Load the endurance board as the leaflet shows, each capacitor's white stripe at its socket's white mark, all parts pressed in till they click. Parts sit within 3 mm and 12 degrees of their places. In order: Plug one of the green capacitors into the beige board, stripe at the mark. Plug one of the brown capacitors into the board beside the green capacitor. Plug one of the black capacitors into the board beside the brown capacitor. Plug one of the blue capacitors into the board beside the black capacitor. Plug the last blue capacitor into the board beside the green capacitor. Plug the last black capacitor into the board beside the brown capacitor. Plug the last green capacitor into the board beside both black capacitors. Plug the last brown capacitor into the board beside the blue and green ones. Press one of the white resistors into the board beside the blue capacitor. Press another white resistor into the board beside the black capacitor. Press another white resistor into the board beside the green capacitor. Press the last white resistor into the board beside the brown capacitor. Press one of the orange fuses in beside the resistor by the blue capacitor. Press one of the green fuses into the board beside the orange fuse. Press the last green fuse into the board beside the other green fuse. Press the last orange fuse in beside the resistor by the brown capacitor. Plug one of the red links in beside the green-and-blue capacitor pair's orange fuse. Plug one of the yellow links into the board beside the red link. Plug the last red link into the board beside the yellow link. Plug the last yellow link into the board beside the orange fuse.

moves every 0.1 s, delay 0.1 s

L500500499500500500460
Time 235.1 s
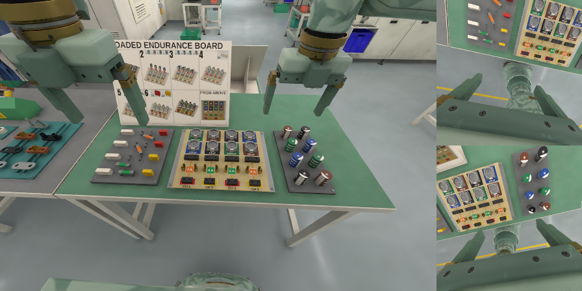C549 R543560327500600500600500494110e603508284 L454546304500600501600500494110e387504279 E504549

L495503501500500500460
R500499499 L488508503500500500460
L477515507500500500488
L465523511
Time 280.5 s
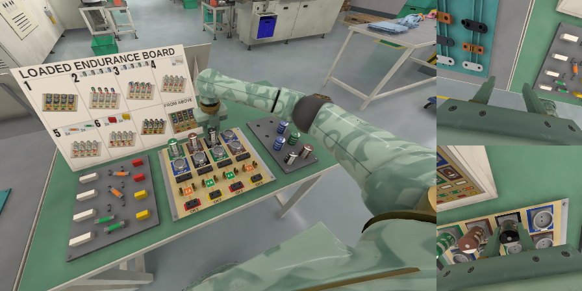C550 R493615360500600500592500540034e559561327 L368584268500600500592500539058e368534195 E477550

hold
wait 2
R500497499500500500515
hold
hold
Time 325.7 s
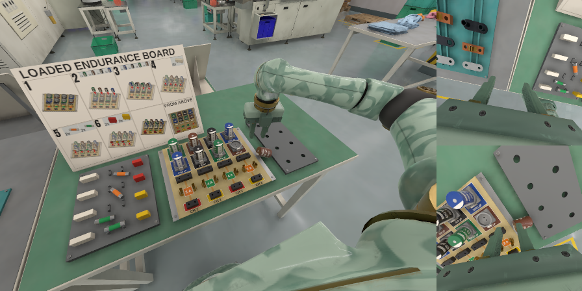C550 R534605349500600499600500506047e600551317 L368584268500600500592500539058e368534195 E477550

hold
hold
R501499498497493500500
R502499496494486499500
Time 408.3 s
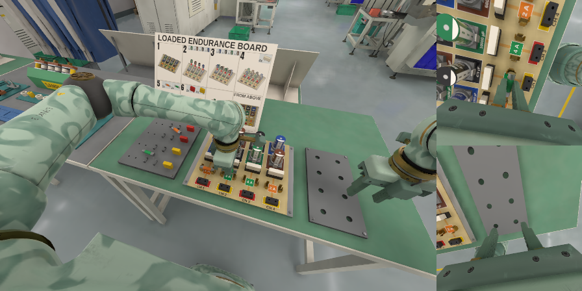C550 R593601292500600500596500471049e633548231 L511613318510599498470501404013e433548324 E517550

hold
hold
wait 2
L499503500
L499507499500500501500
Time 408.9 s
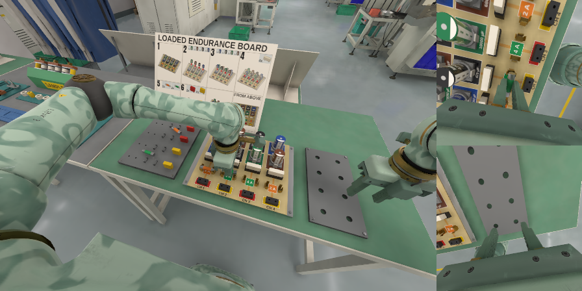C550 R593601292500600500596500471049e633548231 L511613318511599498470501404013e433549324 E517550

L499507499
L499505500
L498503500
L497502500500500501500
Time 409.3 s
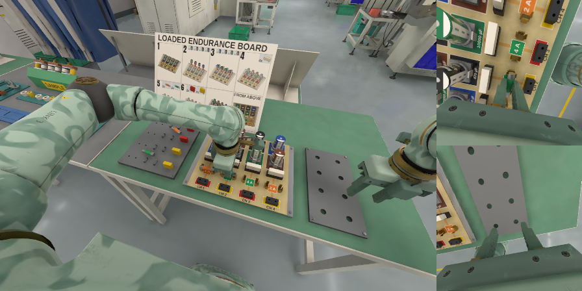C550 R593601292500600500596500471049e633548231 L511616318510600498470501404013e433550324 E517550

L498502500502500505500
L499503501503500509500
L499506501502500507500
L499508499501500503500
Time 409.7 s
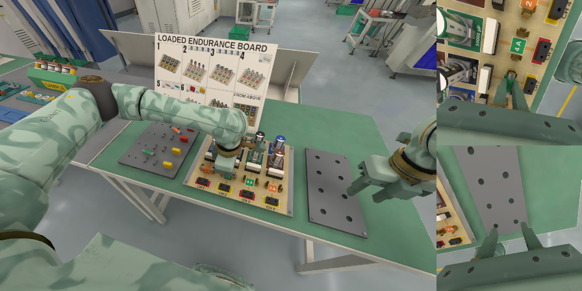C550 R593601292500600500596500471049e633548231 L510617318501600500470501405013e438549324 E517550

L499510499
L499511499
L499508499
hold
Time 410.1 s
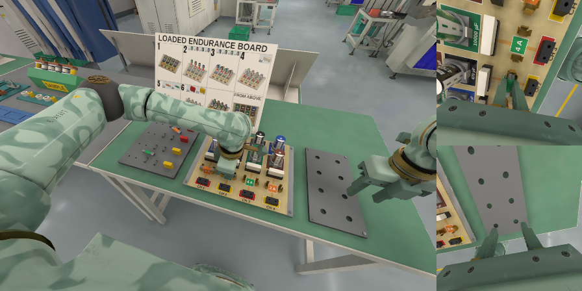C550 R593601293500600500596500471049e633548231 L510619319501600501470501405013e439550325 E517550

L499504499
L499500499
L499499499
hold
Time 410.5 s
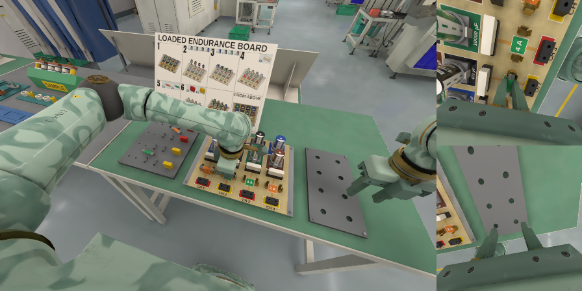C550 R593601292500600500596500471049e633548231 L510619318500600501470501405013e439549324 E517550

L500498500
hold
hold
L500498499500500500510
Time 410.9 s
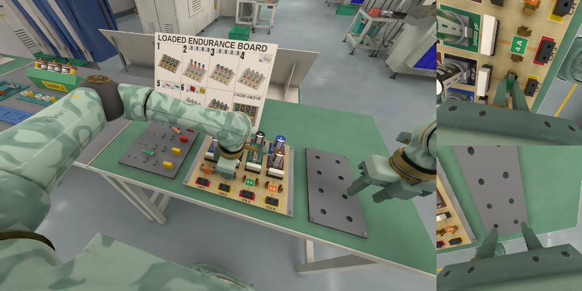C550 R593601292500600500596500471049e633548231 L510619318500600501470501405013e439549324 E517550

L500498499500500500508
hold
L499500500
L499497500
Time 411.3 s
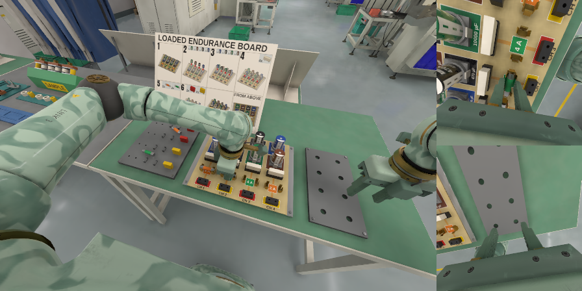C550 R593601292500600500596500471049e633548231 L510618318500600501470501405021e439549324 E517550

L500491500
L496484501
L489480503500501500500
L475482508500502500500
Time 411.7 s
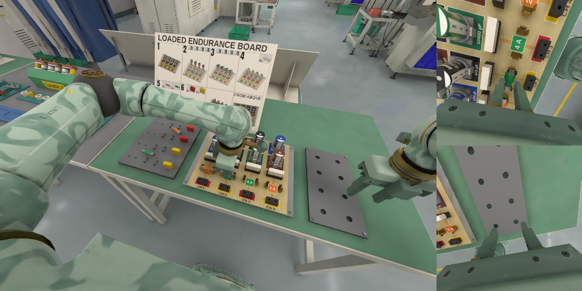C550 R593601292500600500596500471049e633548231 L508613319500600501470501405021e436545325 E517550

L459488513500503500500
L449493517500503500500
L446497517499503500500
L446499517499503501500
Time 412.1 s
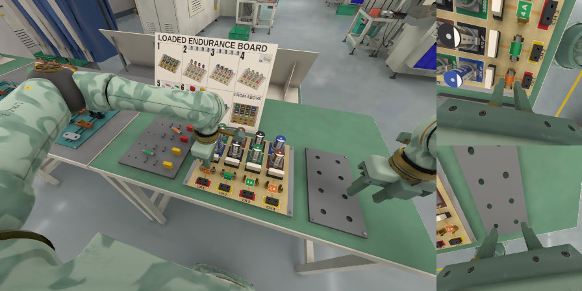C550 R593601292500600500596500471049e633548231 L489609326501600501466501406021e416543320 E517550

L446500517500503501500
L446500518500502500500
L446500517500502500500
L445500517500503501500
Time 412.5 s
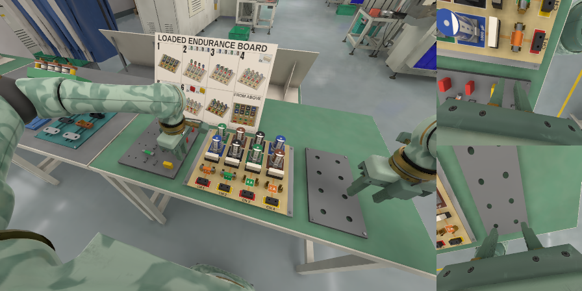C550 R593601292500600500596500471049e633548231 L466609334501600501462501408021e397543310 E517550

L446501517500503501500
L446503518500503500500
L447506517
L456509514501502501500
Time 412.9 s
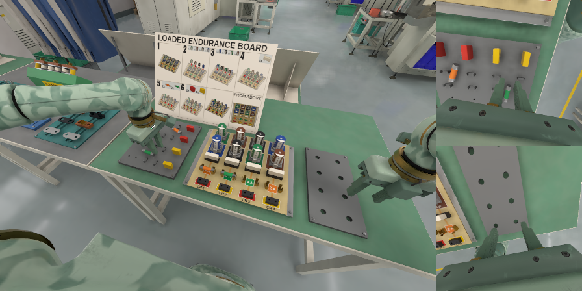C550 R593601292500600500596500471049e633548231 L443610341501600500458501409021e384543299 E517550

L472511509501503501500
L486510505
L495507502500501500500
L499504500
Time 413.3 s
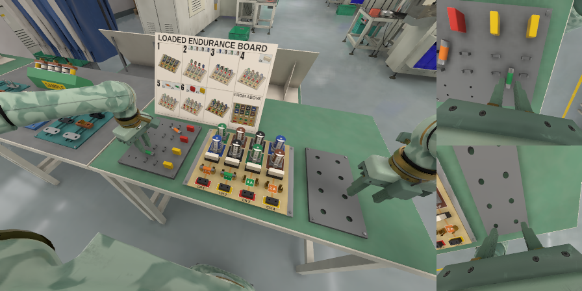C550 R593601292500600500596500471049e633548231 L435615344501600501455501410021e382544296 E517550

hold
hold
L500500500
hold
L500500499
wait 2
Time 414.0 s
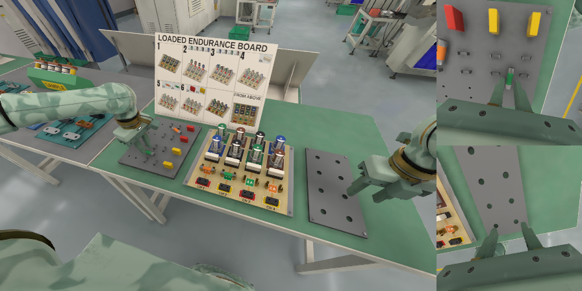C550 R593601292500600500596500471049e633548231 L435615344501600501455501411021e382544296 E517550

hold
L500503500500497501503
L500507499501494501500
L500511499
L500512499500498500500
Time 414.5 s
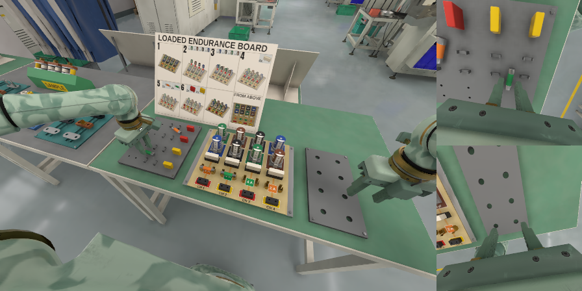C550 R593601292500600500596500471049e633548231 L435617344500600502460502408024e382545296 E517550

L500508499
L500503500
hold
hold
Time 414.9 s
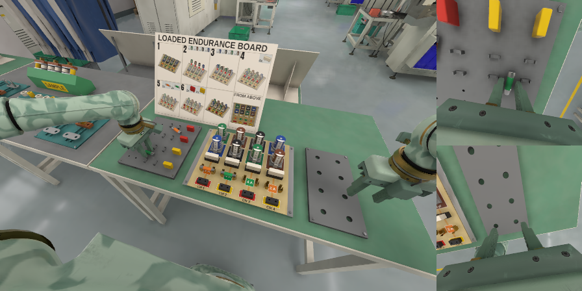C550 R593601292500600500596500471049e633548231 L435620344500600501461501408024e383546297 E517550

L500500500500500500476
hold
hold
hold
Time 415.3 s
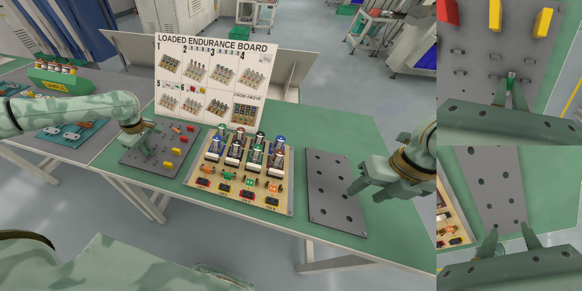C550 R593601292500600500596500471049e633548231 L435620344500600501461501408013e383546297 E517550

L500499499
L500495499
L500490500
L502482499
L507477497500499499500
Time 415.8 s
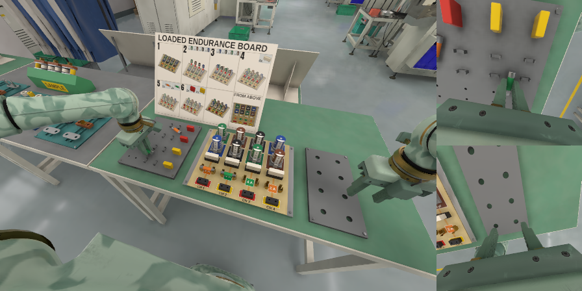C550 R593601292500600500596500471049e633548231 L435616344500600502461502408013e382545296 E517550

L522477493499499499500e505491507
L537481488499499499500
L548487485499499499500
L552493483499498498500
